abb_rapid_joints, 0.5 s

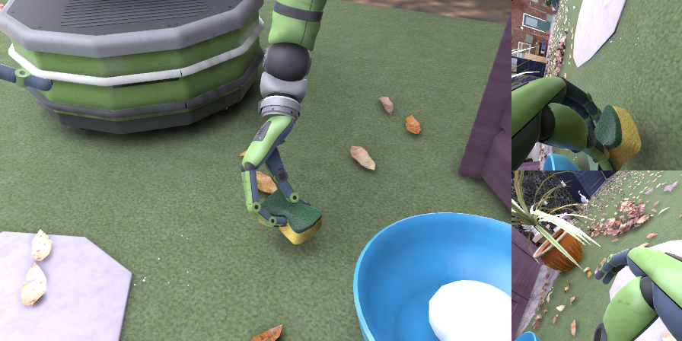R joints 17 73 -2 110 -23 -69 58, 656 -154 306, 53 74 -41, 79 -61 -8, 118, tips 15 -28 141, 23 110 144, 6 110 144. L joints 17 94 -5 80 -30 -41 -68, 665 205 69, 54 27 -80, -45 89 0, 42, tips 15 -8 146, 24 -65 145, 6 -64 145. Torso joints 89. Camera 1163 49 559, -77 16 -61, 22 97 -3
T_ROB_R: MoveAbsJ [16.7,73.4,-2.4,110.2,-22.9,-68.6,57.7], vmax, fine, tool0;
T_ROB_R: g_MoveTo 118.1;
T_ROB_R: Set_thumb [15.1,-27.7,140.8];
T_ROB_R: Set_index [23.2,110.2,143.8];
T_ROB_R: Set_middle [6.2,110.4,143.8];
T_ROB_L: MoveAbsJ [16.8,94.0,-4.6,79.5,-30.4,-41.4,-67.5], vmax, fine, tool0;
T_ROB_L: g_MoveTo 41.9;
T_ROB_L: Set_thumb [14.9,-7.6,145.9];
T_ROB_L: Set_index [23.8,-65.3,144.9];
T_ROB_L: Set_middle [6.4,-63.7,144.8];
Set_torso [88.7];

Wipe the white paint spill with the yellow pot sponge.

T_ROB_L: MoveAbsJ [17.4,94.5,-4.8,78.6,-31.3,-41.2,-67.0], vmax, fine, tool0;
T_ROB_L: g_MoveTo 26.5;
T_ROB_L: Set_thumb [14.9,-11.2,146.0];
T_ROB_L: Set_index [23.2,-60.3,143.6];
T_ROB_L: Set_middle [6.3,-60.4,143.7];
